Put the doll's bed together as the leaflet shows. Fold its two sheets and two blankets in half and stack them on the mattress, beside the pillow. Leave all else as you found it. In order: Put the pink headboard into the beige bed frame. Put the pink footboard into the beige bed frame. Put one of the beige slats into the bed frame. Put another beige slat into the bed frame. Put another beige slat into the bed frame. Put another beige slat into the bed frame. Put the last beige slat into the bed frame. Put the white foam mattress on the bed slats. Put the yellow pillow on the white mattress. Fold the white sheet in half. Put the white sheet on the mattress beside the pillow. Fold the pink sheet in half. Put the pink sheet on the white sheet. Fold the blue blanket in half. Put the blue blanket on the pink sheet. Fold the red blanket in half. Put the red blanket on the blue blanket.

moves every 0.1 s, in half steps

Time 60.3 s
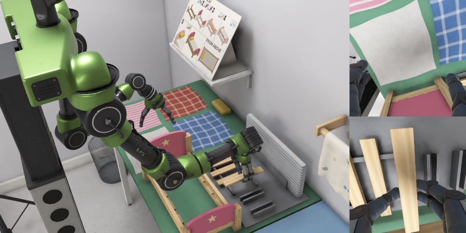C538 R540805539506599488541487410022t500481644i512520646m488520646e469743488 L451786609500600500600500499126t500575645i512426647m488426647e370752556

R457448451
R441470435496500499500
R433484425495500497500 L497498499
R428494421493500498500
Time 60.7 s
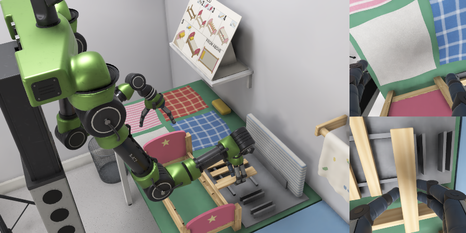C538 R531800528507599486541485410022t500481644i512520646m488520646e459749482 L451786609500600500600500499126t500575645i512426647m488426647e370752556

R426496417493500498500
R424498416493500498500
R424498416493498498500
R424498416493498498500
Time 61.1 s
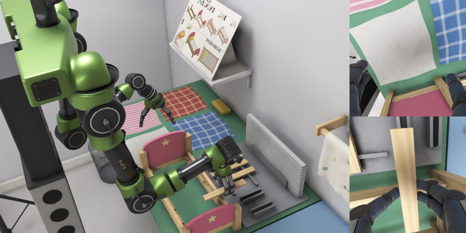C538 R518800514509598483541481411022t500481644i512520646m488520646e444753474 L451786609500600500600500499126t500575645i512426647m488426647e370752556

R424498418493498498500
R424502418493500498500
R428506421493500498500
R432514428
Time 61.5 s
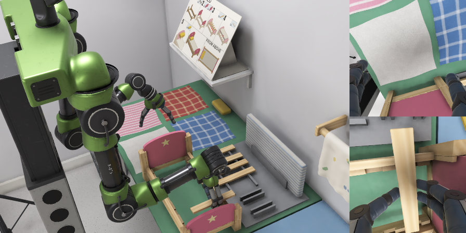C538 R506800501510597480541478412022t500481644i512520646m488520646e429754467 L451786609500600500600500499126t500575645i512426647m488426647e370752556

R441520437
R455520452
R470516468
R484510482
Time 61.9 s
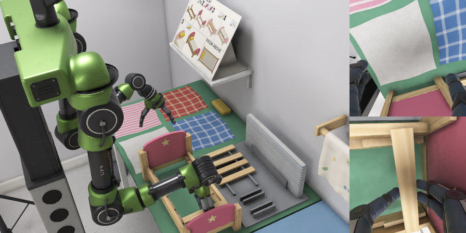C538 R498804493510597479541477412022t500481644i512520646m488520646e419753463 L451786609500600500600500499126t500575645i512426647m488426647e370752556

R491504492
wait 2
Rt500519492i500482493m500482493
hold
R500502500
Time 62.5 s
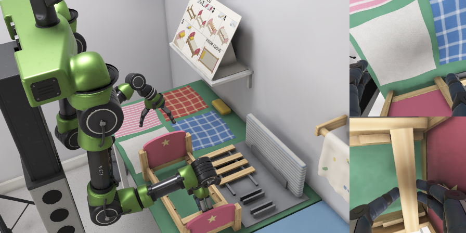C538 R498804493510597479541477412022t500480644i512520646m488520646e418753463 L451786609500600500600500499126t500575645i512426647m488426647e370752556

R500506500
R499510498
R497512499
R497514499
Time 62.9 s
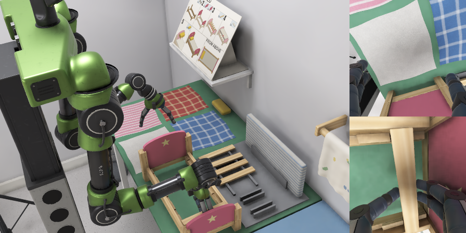C538 R498806493510597479541477412022t500480644i512520646m488520646e418753463 L451786609500600500600500499126t500575645i512426647m488426647e370752556

R497514499
R497514499
R497514499
R497514499499500498500
